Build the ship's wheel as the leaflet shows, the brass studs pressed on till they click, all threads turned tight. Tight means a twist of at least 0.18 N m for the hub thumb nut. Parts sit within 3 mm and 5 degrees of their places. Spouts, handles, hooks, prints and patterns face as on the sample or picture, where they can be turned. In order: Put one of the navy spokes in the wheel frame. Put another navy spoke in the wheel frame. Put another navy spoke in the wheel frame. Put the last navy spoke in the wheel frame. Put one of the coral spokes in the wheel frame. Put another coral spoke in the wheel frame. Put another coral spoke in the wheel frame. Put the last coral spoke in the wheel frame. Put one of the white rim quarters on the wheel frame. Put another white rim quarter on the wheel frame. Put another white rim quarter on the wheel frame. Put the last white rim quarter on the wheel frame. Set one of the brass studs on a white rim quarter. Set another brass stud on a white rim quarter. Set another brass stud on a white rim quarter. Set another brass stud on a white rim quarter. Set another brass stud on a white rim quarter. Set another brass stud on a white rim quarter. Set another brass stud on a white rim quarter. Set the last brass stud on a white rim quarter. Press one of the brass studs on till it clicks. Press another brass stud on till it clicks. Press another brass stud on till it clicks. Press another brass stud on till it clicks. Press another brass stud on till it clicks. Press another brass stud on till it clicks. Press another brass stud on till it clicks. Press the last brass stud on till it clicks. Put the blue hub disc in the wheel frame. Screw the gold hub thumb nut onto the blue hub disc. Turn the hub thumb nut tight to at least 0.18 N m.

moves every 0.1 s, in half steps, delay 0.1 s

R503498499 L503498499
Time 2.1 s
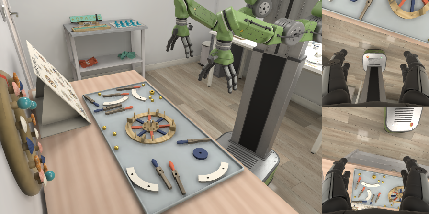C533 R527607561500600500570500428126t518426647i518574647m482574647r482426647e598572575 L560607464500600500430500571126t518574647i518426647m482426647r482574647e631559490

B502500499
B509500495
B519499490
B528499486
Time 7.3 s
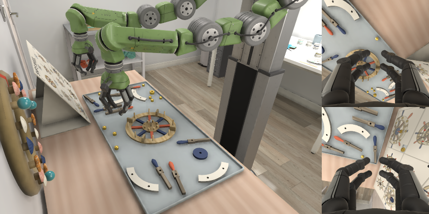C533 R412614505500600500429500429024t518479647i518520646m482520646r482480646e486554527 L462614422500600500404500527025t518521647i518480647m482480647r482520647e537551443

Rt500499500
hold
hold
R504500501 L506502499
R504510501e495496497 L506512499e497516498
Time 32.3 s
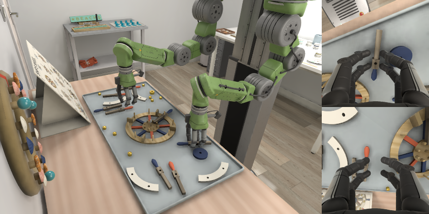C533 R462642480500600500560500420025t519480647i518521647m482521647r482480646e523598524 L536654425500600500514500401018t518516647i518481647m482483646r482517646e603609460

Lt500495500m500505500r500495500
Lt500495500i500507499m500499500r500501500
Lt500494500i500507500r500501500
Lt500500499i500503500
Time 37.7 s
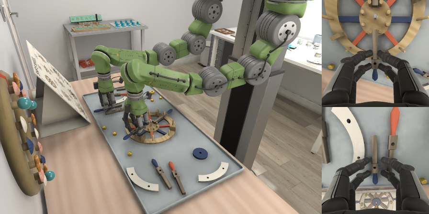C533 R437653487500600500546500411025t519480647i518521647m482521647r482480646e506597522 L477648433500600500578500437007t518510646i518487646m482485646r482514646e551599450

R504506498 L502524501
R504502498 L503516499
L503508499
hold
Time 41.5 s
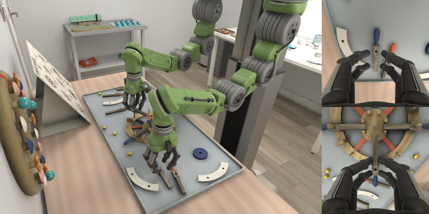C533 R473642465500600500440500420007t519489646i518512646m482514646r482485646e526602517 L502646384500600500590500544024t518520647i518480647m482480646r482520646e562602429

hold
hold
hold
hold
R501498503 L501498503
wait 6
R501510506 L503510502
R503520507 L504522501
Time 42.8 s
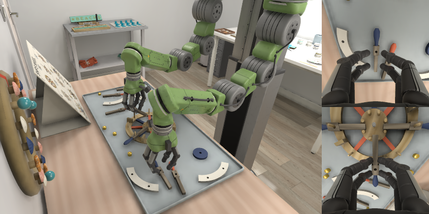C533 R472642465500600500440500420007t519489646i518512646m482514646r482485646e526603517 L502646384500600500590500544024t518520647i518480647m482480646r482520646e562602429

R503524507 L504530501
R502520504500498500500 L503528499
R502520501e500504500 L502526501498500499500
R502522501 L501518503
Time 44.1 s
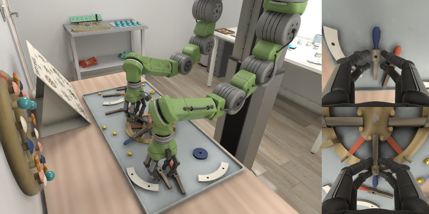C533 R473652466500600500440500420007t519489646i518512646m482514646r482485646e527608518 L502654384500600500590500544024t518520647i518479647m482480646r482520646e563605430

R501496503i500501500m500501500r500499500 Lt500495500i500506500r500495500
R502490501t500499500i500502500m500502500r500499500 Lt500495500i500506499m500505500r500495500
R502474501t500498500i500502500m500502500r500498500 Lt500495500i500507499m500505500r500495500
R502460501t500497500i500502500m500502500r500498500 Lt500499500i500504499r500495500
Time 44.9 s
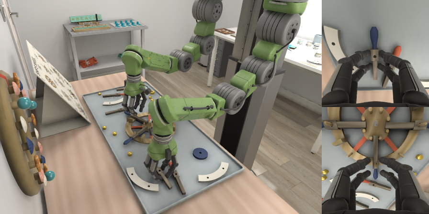C533 R473643466500600500440500420022t519480647i518519647m482520647r482479647e526602518 L502654384500600500590500544014t518513647i518482647m482487647r482512647e563605430

R502492501i500501500r500501500 Lt500487494i500519492m500517491r500484492
Ri500501500 Lm500516492r500485493
R501498503 Li500518493m500516493
hold
hold
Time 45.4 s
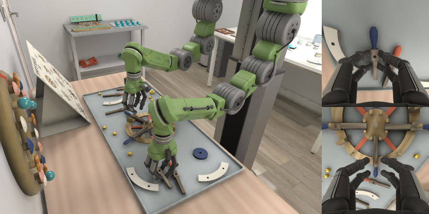C533 R473641466500600500440500420025t519480646i518520647m482521647r482480647e526602517 L502654384500600500590500544012t519512647i518483647m482488646r482511646e563605430

hold
R501498503500498500500 L501484503
R497498505500494500500 L501468503
R491498511500484500500 L501448506500504500500
R486498515500476500500 L502440511500514500500
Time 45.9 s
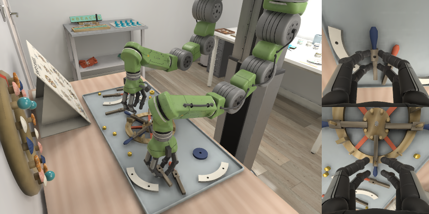C533 R472641467500600500445500417025t519480646i518520647m482521647r482480647e525601518 L502649384500600500590500543012t519512647i518483647m482488646r482511646e563603430

R485498516500474500500 L505450525500534500500
R482500517500472500500 L505468539500556500500
R482500517500472500500 L506484549500570500500
R482498517500472500500 L506492552500574500500
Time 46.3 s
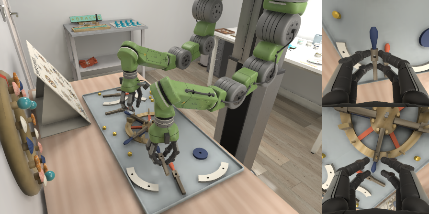C533 R468642470500600501462501407025t519480646i518520647m482521647r482480647e524600519 L503641391500600499600501509012t519512647i518483647m482488646r482511646e565600434

R483498518500472500500 L508498553501576498500
R482498517500472500500 L508500553501578498500
R483498515499472502500 L506500552501576498500
R483498515499472502500 L506500552500576500500
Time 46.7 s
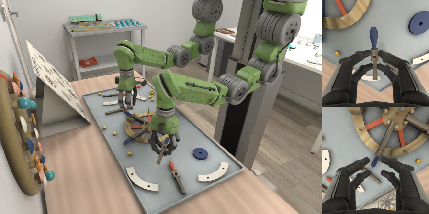C533 R464641473500600500482500402025t519480646i518520647m482521647r482480647e522599520 L504641402500600500589500455012t519512647i518483647m482488646r482511646e568600440

R483498515500472500500 L506498552500576500500
R482498517500472500500e491496499 L508498553501578498500e517486525
R482498517500472500500 L506500552501578498500
R483500518500472500500 L506500552500576500500
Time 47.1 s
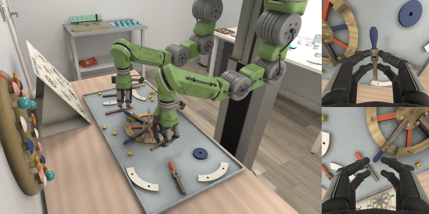C533 R460641476500600500503500400025t519480646i518520647m482521647r482480647e520597520 L506641413500600500552500414012t519512647i518483647m482488646r482511646e573598446

R485500516500472500500 L508500553500576500500
R483498515499472502500 L508498553501576498500
R483498515499472502500 L506498552501576498500
R483498515500472500500 L506498552500576500500
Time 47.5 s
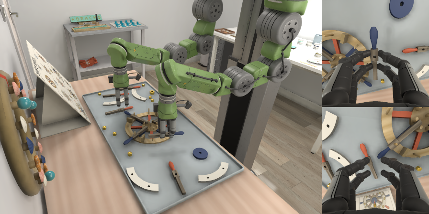C533 R456642479500600500523500403025t519480646i518520647m482521647r482480647e518596522 L507641424500600500499500400012t519512647i518483647m482488646r482511646e577597451

R482498517500472500500 L506500552502576501500
R483500515500474500500 L507500550503576499500
R486508515500476500500 L507498543501568498500e510500514
R488514511500480500500e495494504 L506498538500554500500e507512512
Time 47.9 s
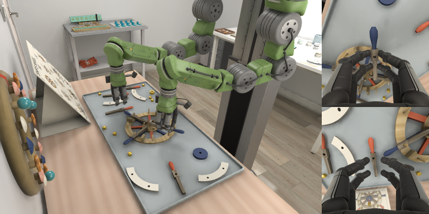C533 R452642482501600500541500409025t519480646i518520647m482521647r482480647e516595522 L508641434500600500448500415012t519512647i518483647m482488646r482511646e580596455

R493518507500486500500e496498502 L503500524500534500500
R498514503e497502501 L503500514500518500500
R501510503e500506500 L502500504500508500500
R502502501e500502500 L502498501
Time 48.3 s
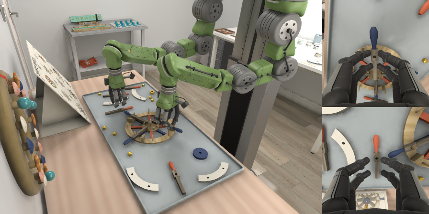C533 R451646483501600500547500412025t519480646i518520647m482521647r482480647e515595523 L508641437500600500434500425012t519512647i518483647m482488646r482511646e581597456

Re498500499
hold
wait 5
R503510499499498502500 L502510501
R504522498 L502522501502500501500
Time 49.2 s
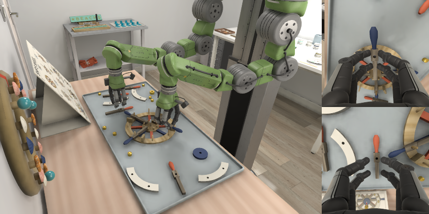C533 R451646483500600500547500412025t519480646i518520647m482521647r482480647e516596523 L508642437500600500434500425012t519512647i518483647m482488646r482511646e581598456

R505530496 L502522501
R501530498 L503518499
R500518500 L503520499
R501506503501500503500 L502524501
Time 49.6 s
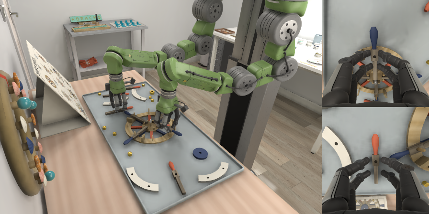C533 R451652483500600500548500412025t519480646i518520647m482521647r482480647e516599523 L508647437500600501434500425012t519512647i518483647m482488646r482511646e581601456

R499500509 L502524501
R495500516 L502522501
R491498521 L503516499
R492498519 L500510500
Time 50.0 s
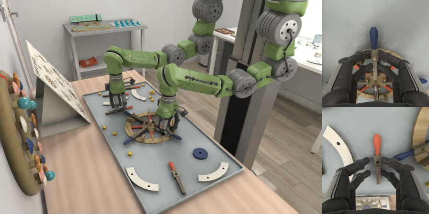C533 R449652485499600500548500412025t519480646i518521647m482521647r482480647e516599524 L508652437500600500434500425012t519512647i518483647m482488646r482511646e582603456

R495494511
R501490503
R507492493
R510498488
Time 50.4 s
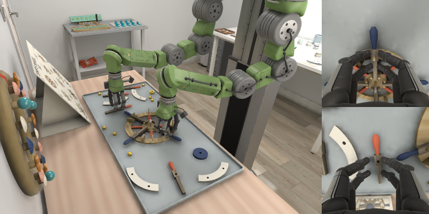C533 R449651486499600500548500412025t519480646i518521647m482521647r482480647e516599524 L508652437500600500434500425012t519512647i518483647m482488646r482511646e582603456

R507510490
R503518495
R503516499
R502508501
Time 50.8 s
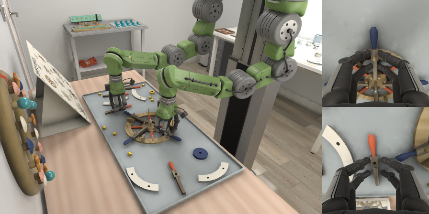C533 R450654485499600500548501412025t519480646i518521647m482521647r482480647e516600524 L508652437500600500434500425012t519512647i518483647m482488646r482511646e582604456

hold
hold
Rt500505500i500495500m500494500r500505500 L503498499t500494498i500509497m500509497r500492497
L502496501t500501500i500501500m500501500r500499500
Rt500505500i500495500r500505500 L502494501i500499500m500499500r500501500
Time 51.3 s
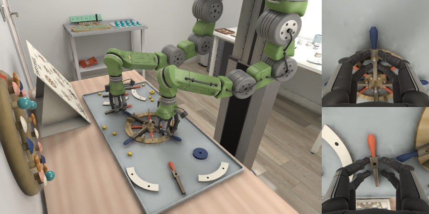C533 R450654485499600500548500412021t519482647i518519647m482520647r482482647e516600524 L508652437500600500434500425013t519512647i518483647m482488646r482511646e582603456

Rt500505500i500495500m500493499r500505500 L502490501t500501500i500498500m500499500r500501500
Rt499500500i500499500m500493499r500505500 L502476501t500501499m500498499r500502499
Rt500499500m500494500r500505500 L502460501t500502500i500498500m500498500r500503500
Rm500500499r500505500 L502456501t500507500i500495500m500494500r500507500
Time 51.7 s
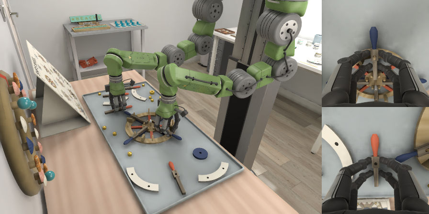C533 R450654485499600500548500412016t518485647i518517647m482513647r482487647e516600524 L508649437500600501434500425018t519514647i518481647m482486646r482513646e581601456

Rt500505499i500494498m500495498r500505498 L502462501t500506500i500496499
Rt500510497i500487495m500489495r500511495 L502474501i500499500
Rt500513495i500482493m500483493r500516492 L502484501i500502500
Ri500481492m500482492r500516492 Lm500499500
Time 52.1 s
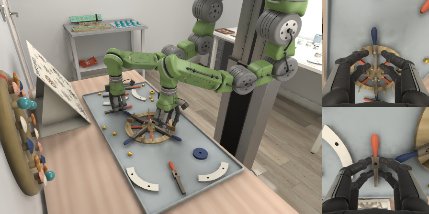C533 R450654485499600500548500412014t518486647i518516647m482513646r482489646e516600524 L508642437500600500434500425027t519520647i518477647m482480647r482520646e581598456

Ri500482493
hold
Rr500515493
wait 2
R502484501 L503498492500504500500
R502468501 L505498482500506500500
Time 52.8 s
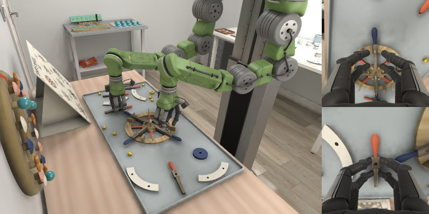C533 R450654485499600500548500412013t518487646i518515646m482512646r482490646e516600524 L508641437500600500433500426025t519521647i518479647m482480647r482520646e581598456

R502448501 L507498464499510502500
R506442499 L509498446499514502500
R517450492500502500500 L511498436500518500500
R534468484501504498500 L511498433500518500500
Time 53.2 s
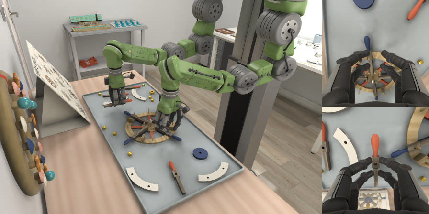C533 R451643484499600500547500412013t518487646i518515646m482512646r482490646e517595523 L510641427500600501426500432025t519521647i518479647m482480647r482520646e580597453

R561486473501510498500e533496498 L511498433500520500500e494498487
R585494462500514500500 L511500433497520501500
R598498457500516500500 L511500433497518501500
R602500455500516500500 L512498434500518500500
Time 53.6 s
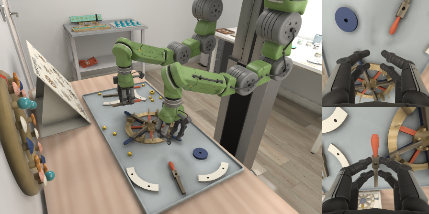C533 R466641477499600500539501408013t518487646i518515646m482512646r482490646e526597523 L511642412500600500418500443025t519521647i518479647m482480647r482520646e578595448

R600500453499518497500 L512498434500518500500
R600502453499518497500 L511500433500518500500
R599500455498516499500 L509498432497520501500
R599500455498516499500 L510498434497520501500
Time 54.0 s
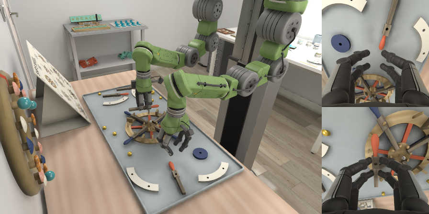C533 R487642467499600500528500404013t518487646i518515646m482512646r482490646e536601523 L513642398500600501411500455025t519521647i518479647m482480647r482520646e576593441

R599500455499516497500 L511498436499518502500
R598500457501516498500 L510500437499518502500
R586500461501514498500 L509508443497516501500
R570500470498512499500 L508516455498514499500
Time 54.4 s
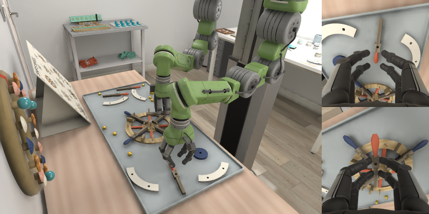C533 R507642458499600501516501401013t518487646i518515646m482512646r482490646e543603522 L515642385500600501405500467025t519521647i518479647m482480647r482520646e573591434

R546498480498508499500 L505516470
R524498492 L502514487499504502500
hold
R503500502 L503502502
